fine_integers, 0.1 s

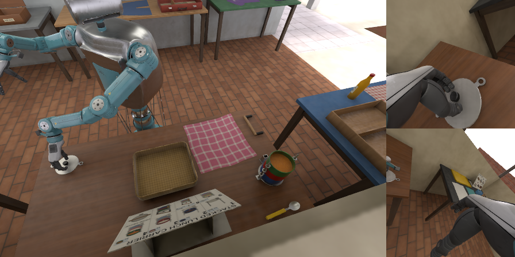R 440 -380 1076, 0 0 -100, 100 0 0, 96, tips 15 -12 123, 21 106 124, 4 106 125. L 585 15 827, 0 0 -100, -77 -64 0, 40, tips 15 -19 124, 21 -74 125, 4 -74 125. Base. Camera 625 808 1664, -54 -29 -79, -49 87 1
43988,-37997,107587,22142,22221,-35,9600,1504,-1204,12307,2121,10564,12425,405,10633,12532,58502,1500,82705,-28406,13340,-30,4031,1477,-1906,12405,2097,-7443,12549,413,-7430,12502,0,0,0

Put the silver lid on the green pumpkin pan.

43990,-37982,107604,22141,22221,-31,9600,1500,-1198,12309,2123,10560,12426,403,10630,12534,58454,1556,82434,-28409,13355,-41,4001,1486,-1890,12407,2094,-7448,12546,415,-7435,12498,-5,28,1
